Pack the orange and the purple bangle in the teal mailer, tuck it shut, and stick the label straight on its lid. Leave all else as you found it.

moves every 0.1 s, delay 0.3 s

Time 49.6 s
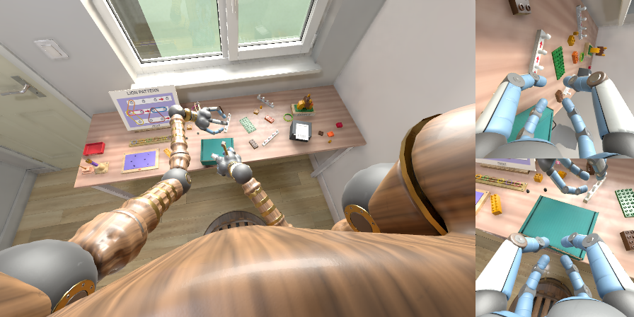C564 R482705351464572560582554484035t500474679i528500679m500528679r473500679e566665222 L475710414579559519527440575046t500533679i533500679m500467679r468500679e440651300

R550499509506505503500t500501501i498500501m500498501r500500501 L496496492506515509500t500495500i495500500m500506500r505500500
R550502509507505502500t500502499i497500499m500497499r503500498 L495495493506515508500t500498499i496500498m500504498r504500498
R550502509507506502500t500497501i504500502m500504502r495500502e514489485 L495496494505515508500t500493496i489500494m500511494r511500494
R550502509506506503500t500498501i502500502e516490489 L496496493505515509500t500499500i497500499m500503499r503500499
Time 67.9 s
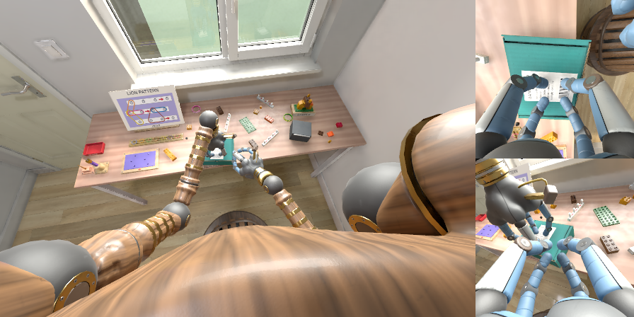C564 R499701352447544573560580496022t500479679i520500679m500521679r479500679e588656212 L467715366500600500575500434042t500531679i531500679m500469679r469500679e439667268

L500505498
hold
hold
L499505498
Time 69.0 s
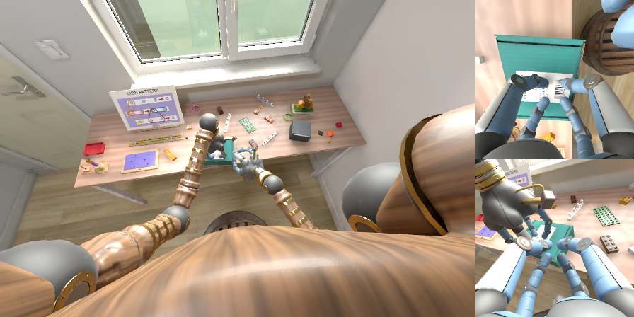C564 R499701353447544573560580496022t500479679i520500679m500521679r479500679e588656212 L467716364500600501575501434044t500532679i532500679m500469679r468500679e439668266

L484485511i498501500m499502500
L491492505500501500500
L494493504
L494493504
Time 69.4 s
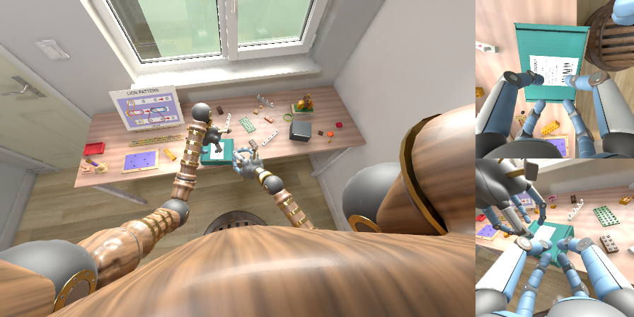C564 R499701352447544573560580496022t500479679i520500679m500521679r479500679e588656212 L459705370500600500574500433062t500540679i541500679m500459679r461500679e437665274

L493494504
L493494504
L494493504500501500500
L494492505e485496510
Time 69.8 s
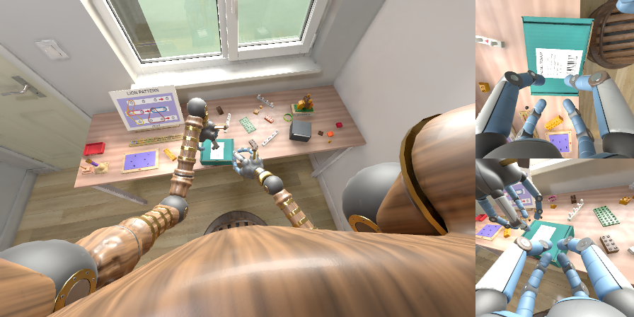C564 R499701352447544573560580496022t500479679i520500679m500521679r479500679e588656212 L456702372500600500574500432060t500540679i540500679m500460679r461500679e436664276

L493493505e474494512
L489492505e468492513
L487489507500501500500e465489516
L489491506e474490513
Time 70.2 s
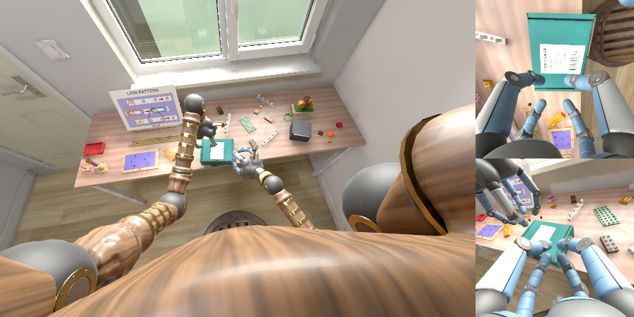C564 R499701352447544573560580496022t500479679i520500679m500521679r479500679e588656212 L454699375500600500573500432060t500540679i540500679m500460679r461500679e433663279

L495496502
hold
hold
hold
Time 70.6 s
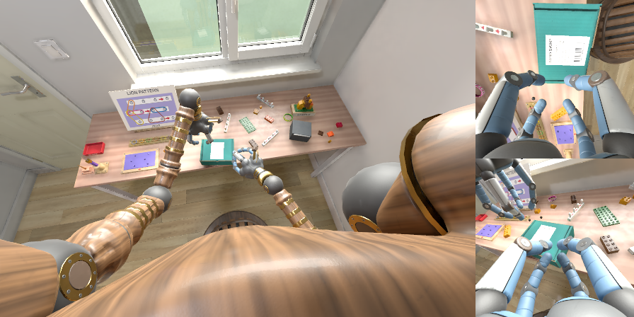C564 R499701352447544573560580496022t500479679i520500679m500521679r479500679e588656212 L450696378499600500572501431060t500540679i540500679m500460679r461500679e420659284

hold
hold
hold
hold
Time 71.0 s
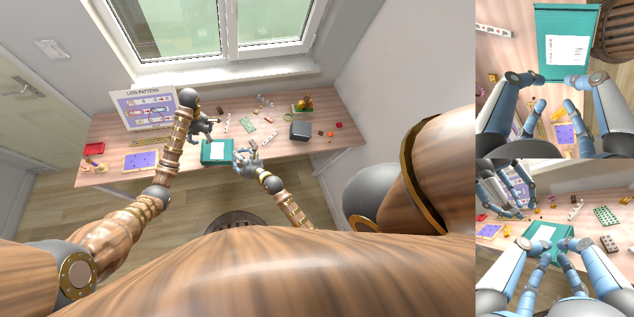C564 R499701352447544573560580496022t500479679i520500679m500521679r479500679e588656212 L450696378499600500572500431060t500540679i540500679m500460679r461500679e420659284

hold
hold
hold
hold
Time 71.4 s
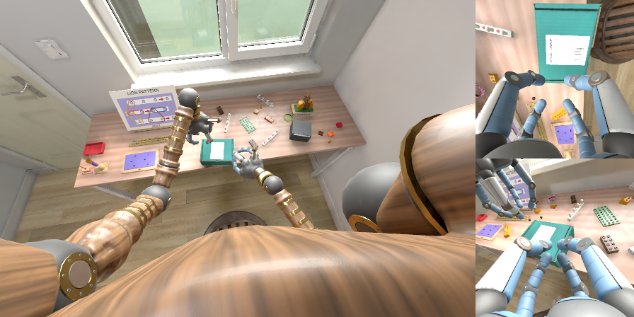C564 R499701352447544573560580496022t500479679i520500679m500521679r479500679e588656212 L450696378499600500572500431060t500540679i540500679m500460679r461500679e420659284

hold
hold
hold
hold
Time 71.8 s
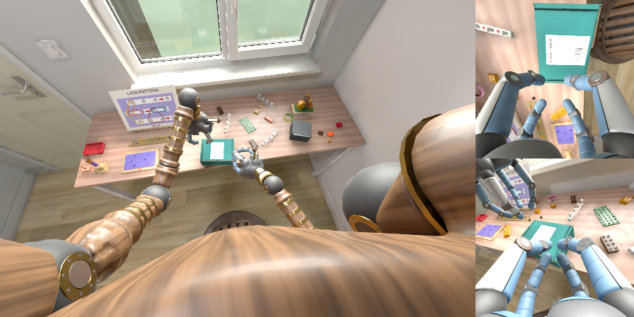C564 R499701352447544573560580496022t500479679i520500679m500521679r479500679e588656212 L450696378499600500572500431060t500540679i540500679m500460679r461500679e420659284

done
